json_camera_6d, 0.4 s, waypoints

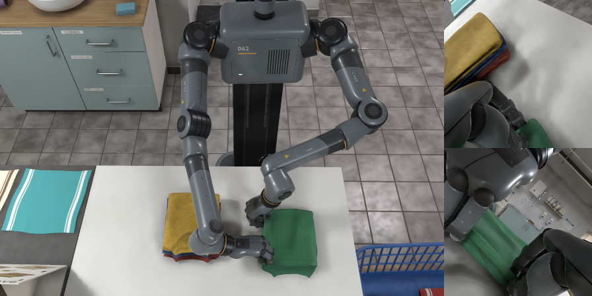R 130 333 1329, 48 58 66, 88 -31 -37, 4, tips 17 37 124, 24 58 125, 6 56 125, -13 56 121. L 139 226 1408, 36 57 74, 93 -21 -30, 3, tips 16 -35 124, 24 -54 125, 6 -55 125, -13 -56 121. Base. Camera 1284, -3 -60 -80
{"right": {"position": [0.130, 0.333, 1.329], "rotation": [0.009, -0.754, 0.657, 0.878, -0.309, -0.366], "gripper": 0.004, "thumb": [0.017, 0.037, 0.124], "index": [0.024, 0.058, 0.125], "middle": [0.006, 0.056, 0.125], "ring": [-0.013, 0.056, 0.121]}, "left": {"position": [0.139, 0.226, 1.408], "rotation": [0.017, -0.797, 0.604, 0.932, -0.205, -0.298], "gripper": 0.003, "thumb": [0.016, -0.035, 0.124], "index": [0.024, -0.054, 0.125], "middle": [0.006, -0.055, 0.125], "ring": [-0.013, -0.056, 0.121]}, "base": [0.000, 0.000, 0.000]}

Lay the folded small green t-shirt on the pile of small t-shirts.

{"right": {"position": [0.132, 0.332, 1.332], "rotation": [0.013, -0.753, 0.658, 0.854, -0.334, -0.399], "gripper": 0.000, "thumb": [0.017, 0.042, 0.123], "index": [0.023, 0.049, 0.124], "middle": [0.006, 0.048, 0.125], "ring": [-0.013, 0.048, 0.121]}, "left": {"position": [0.141, 0.227, 1.410], "rotation": [0.017, -0.799, 0.602, 0.921, -0.221, -0.321], "gripper": 0.000, "thumb": [0.018, -0.053, 0.119], "index": [0.023, -0.042, 0.122], "middle": [0.006, -0.048, 0.123], "ring": [-0.013, -0.048, 0.121]}, "base": [0.000, 0.000, 0.000]}
